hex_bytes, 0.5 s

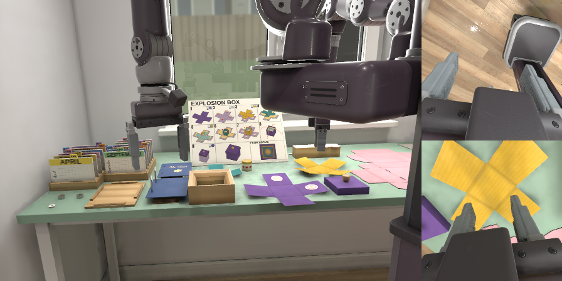R 413 281 1040, 0 100 -1, 21 0 98, 54. L -112 169 565, 0 100 0, 89 0 45, 94. Base. Camera 375, -1 23 97, 100 3 0

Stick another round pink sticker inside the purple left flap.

687D8480F8008008006DA8018087FD800800800000800800800
